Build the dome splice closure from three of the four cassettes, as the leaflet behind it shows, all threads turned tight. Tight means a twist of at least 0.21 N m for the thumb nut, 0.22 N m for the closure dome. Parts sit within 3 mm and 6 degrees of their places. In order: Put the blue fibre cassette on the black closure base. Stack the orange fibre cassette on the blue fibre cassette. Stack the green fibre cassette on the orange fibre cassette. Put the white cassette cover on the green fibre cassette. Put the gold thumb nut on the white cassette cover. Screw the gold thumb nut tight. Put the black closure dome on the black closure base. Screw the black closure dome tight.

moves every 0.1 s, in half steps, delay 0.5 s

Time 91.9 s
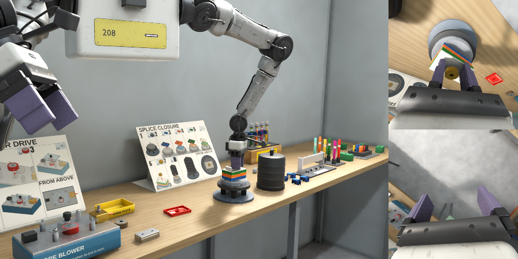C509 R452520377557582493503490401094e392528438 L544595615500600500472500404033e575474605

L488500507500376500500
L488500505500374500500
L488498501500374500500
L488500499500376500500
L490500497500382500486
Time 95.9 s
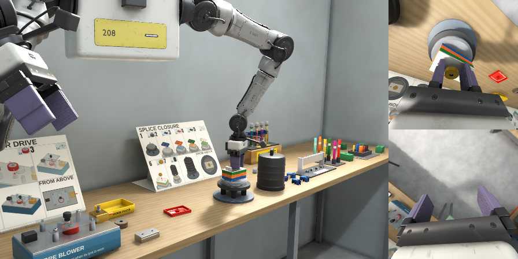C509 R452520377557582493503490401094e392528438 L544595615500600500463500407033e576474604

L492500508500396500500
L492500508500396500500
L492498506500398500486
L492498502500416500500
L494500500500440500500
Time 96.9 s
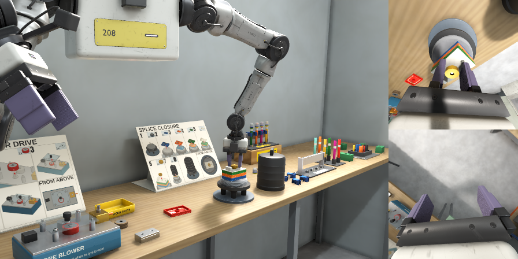C509 R452520377557582493503490401094e392528438 L542595619500600500598500482029e573474608

hold
L502500500500524500500
L504500500500546500490
L506500498500558500500
L506500498500558500500
L506500498500558500500
L506500496500556500500
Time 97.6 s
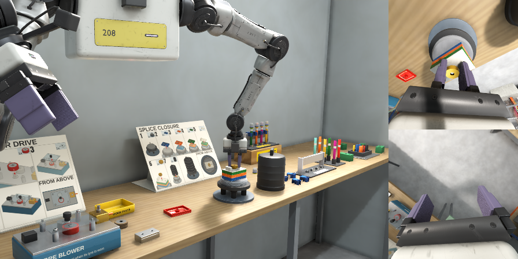C509 R452520377557582493503490401094e392528438 L542595619500600500600500491027e572474609

L504500498500544500500
L504500498500528500500
L504500498500520500500
L504500498500520500500
L504500498500520500500
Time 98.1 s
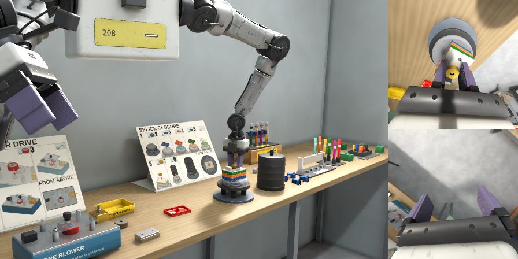C509 R452520377557582493503490401094e392528438 L543595619500600500588500452027e573474608

L504500498500520500500
L504500498500520500500
L504500498500520500500
L504500498500520500500
L504500498500520500500
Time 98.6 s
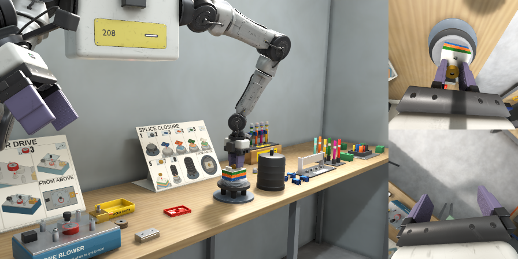C509 R452520377557582493503490401094e392528438 L543595618500600500567500426027e574474607

L504500498500520500500
L504500496500522500500
L504500496500536500500
L504500494500548498500
L500500500500486500500
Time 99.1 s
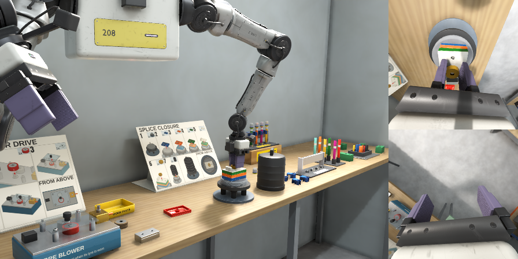C509 R452520377557582493503490401094e392528438 L544595618499600500553500415027e574474606

hold
hold
hold
hold
L500500498500512500500
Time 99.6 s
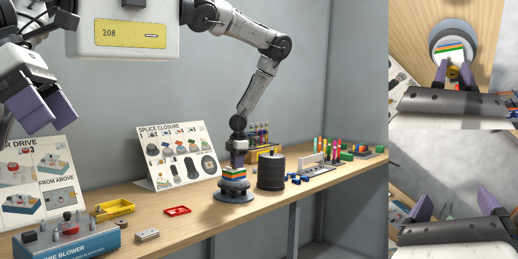C509 R452520377557582493503490401094e392528438 L544595617499600500529501404027e574474606

L502500496500526500500
L502500496500524500500
hold
hold
L502500498500522500500
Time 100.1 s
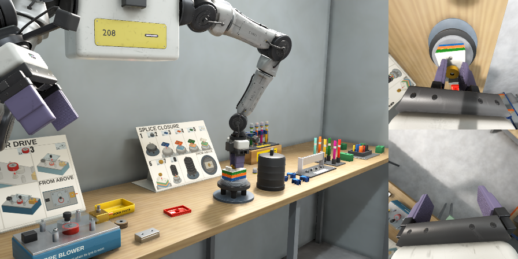C509 R452520377557582493503490401094e392528438 L544595618499600500542500409027e574474606

L502500496500538500500
L502500496500530500500
hold
hold
L502500496498526500500
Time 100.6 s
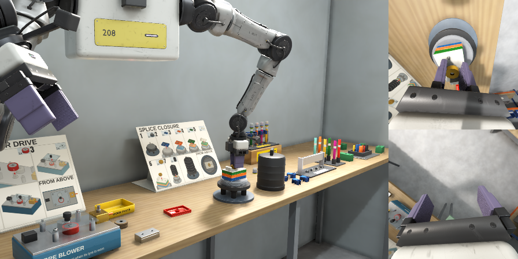C509 R452520377557582493503490401094e392528438 L544595617499600500531501405027e574474606

L502500494498550500500
L502500494500560500500
L500500492500558500500
L498500492500558500500
L498500494500558500500
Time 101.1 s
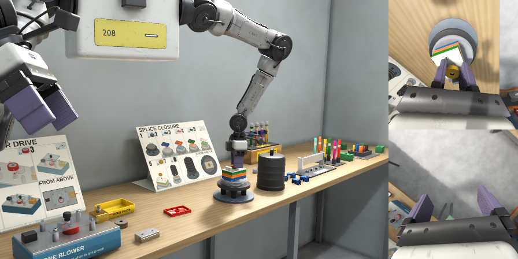C509 R452520377557582493503490401094e392528438 L544595617499600501514501401028e575474605

L496500494498558500500
L496500494498554500500
L496500496500534500500
hold
hold
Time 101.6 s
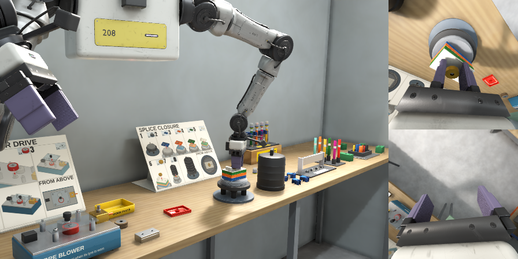C509 R452520377557582493503490401094e392528438 L544595616499600501469501405029e575474605

hold
L500500498500502500510
L500500498500502500505
hold
hold
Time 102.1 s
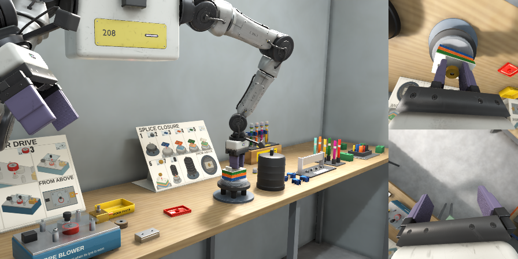C509 R452520377557582493503490401094e392528438 L543595615500600501438501422028e576474604

hold
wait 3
L502500502498480500500
L504500506498446500500
L504500508498416498500
L503500510500400498500
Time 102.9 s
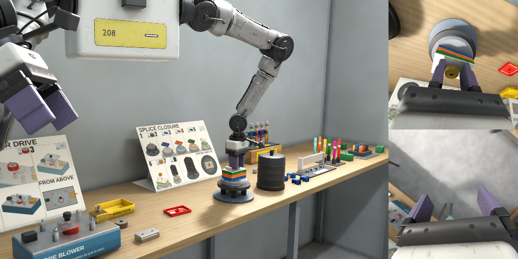C509 R452520377557582493503490401094e392528438 L543595614500600501437501422033e576474604

L501500510500392500500
L499500512500388500500
L497500512500386500500
L495500510500388500500
L492500508500388500500
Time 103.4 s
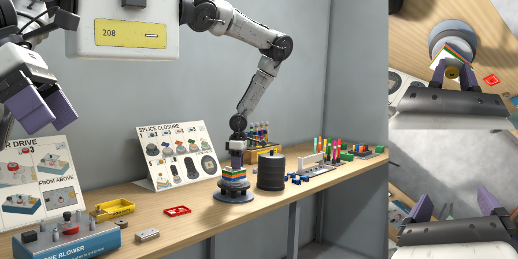C509 R452520377557582493503490401094e392528438 L544595616500600500475500403033e575474605

L490500507500388500500
L490500505500388500500
L490500503500388500500e494502506
L490498503500388500500e494502506
L488500499500388500500e492502508
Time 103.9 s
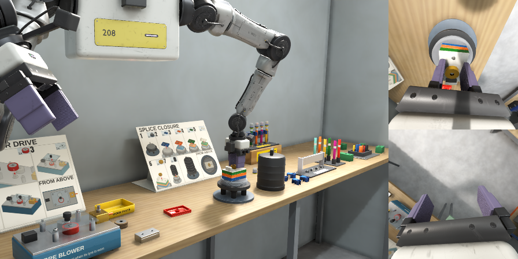C509 R452520377557582493503490401094e392528438 L544595618500600500560500420033e574473607

L490500499500400500486
L492500496500422500500
L496500498500450500500
L498500498500478500500
hold
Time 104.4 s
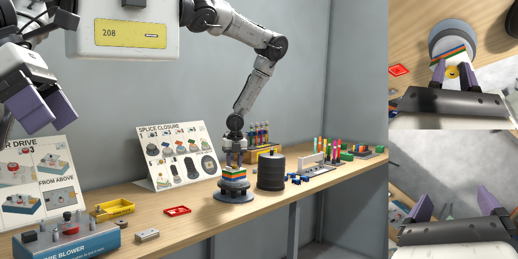C509 R452520377557582493503490401094e392528438 L541595619500600500598500518033e572473609

hold
hold
hold
L502500500500522500500
L504500502500546500500
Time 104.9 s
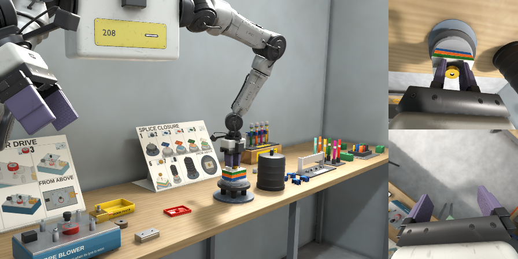C509 R452520377557582493503490401094e392528438 L539595619500600500578500562029e570473611

L504500502500558500500
L504500502500558500500
L498500500500478500500
L496500498
hold
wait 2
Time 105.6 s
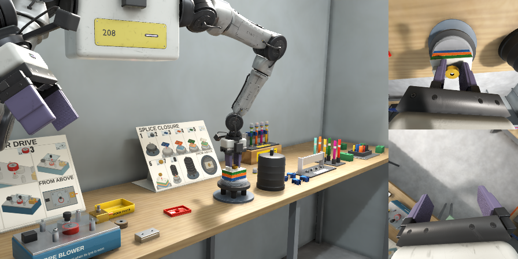C509 R452520377557582493503490401094e392528438 L540595619500600500591500541029e571473610

L500500500500514500500
L502500500500526500500
L502500500500522500500
L500500500500510500500
hold
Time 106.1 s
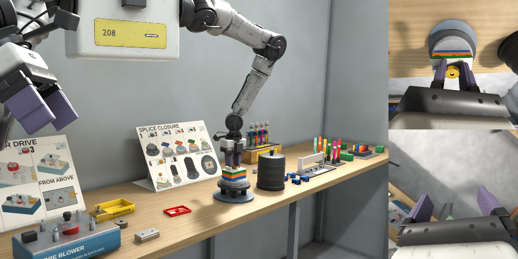C509 R452520377557582493503490401094e392528438 L540595619500600500587500549029e570473611

hold
L502500500500522500500
L504500502500546500500
L506500500500558500500
L500500500500500500500
